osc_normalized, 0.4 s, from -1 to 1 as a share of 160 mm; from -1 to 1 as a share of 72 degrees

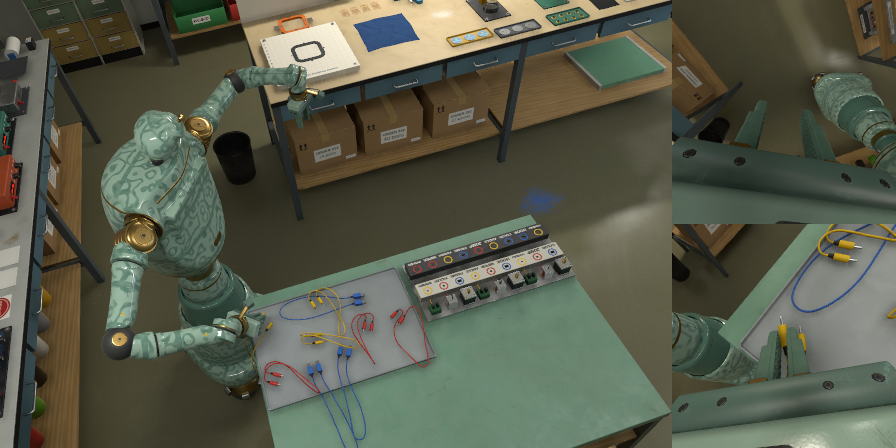R 389 -260 67, 17 68 -71, 97 -24 1, 9. L 360 499 265, 0 0 -100, -23 -97 0, 41. Base. Camera 989 -1072 1640, -22 61 -77, 97 23 -9

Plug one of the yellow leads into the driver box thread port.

[0.121, -0.038, 0.449, -0.193, -0.144, 0.064, 0.99, 0.000, 0.000, 0.000, 0.000, 0.000, 0.000, 0.26, 0.000, 0.000, 0.000]
